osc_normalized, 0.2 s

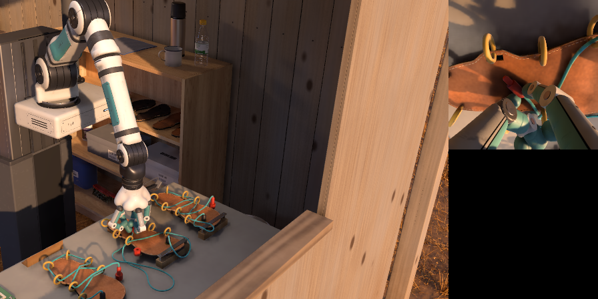R 529 -174 47, 0 0 -100, 41 -91 0, 37, tips 0 25 107, 10 -3 149, 16 22 108, -16 21 108, -11 -3 148. Base. Camera 1419 -1240 975, -44 79 -43, 85 51 7

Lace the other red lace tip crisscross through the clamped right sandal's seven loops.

[0.000, -0.004, 0.005, 0.000, 0.000, 0.000, 0.54, 0.000, 0.000, 0.000, 0.000, 0.000, 0.000, 0.000, 0.000, 0.000, 0.000, 0.000, 0.000, 0.000, 0.000, 0.000, 0.000, 0.000, 0.000]
